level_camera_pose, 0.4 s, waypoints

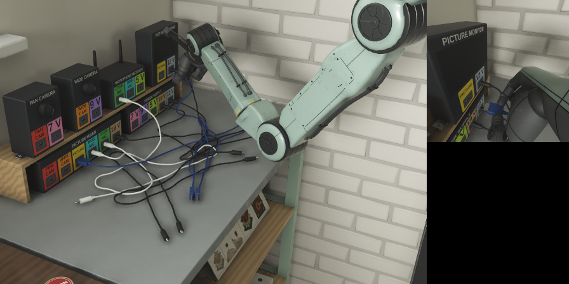R -89 576 1522, -47 85 24, 42 -3 91, 5, tips 22 39 128, 24 73 130, 8 54 76, -13 52 68. Base. Camera 707, 1 46 89, 100 -2 0
R478644631453585524542497591005t500500500i500500500m500500500r500500500 B500500500

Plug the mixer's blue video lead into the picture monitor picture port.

R474646636457586529551497586000t505527484i506474482m500500501
